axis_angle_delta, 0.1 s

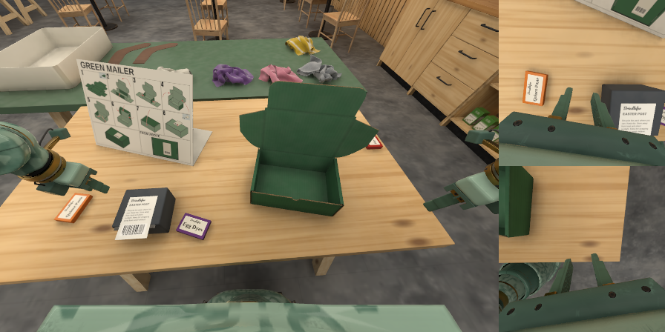R 336 -432 155, 12 1 -99, 29 -96 3, 36. L 406 418 103, 19 -2 -98, -14 -99 -1, 36. Base. Head 0 53. Camera 161 0 531, 60 0 -80, 0 -100 0

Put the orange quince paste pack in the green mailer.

right position: 0.0 0.0 0.0; rotation: -0.83 0.52 -0.18 0.1
left position: -1.0 6.0 -0.7; rotation: 0.30 0.91 0.30 1.7
base: 0.0 0.0 0.0
head: -0.1 -0.1
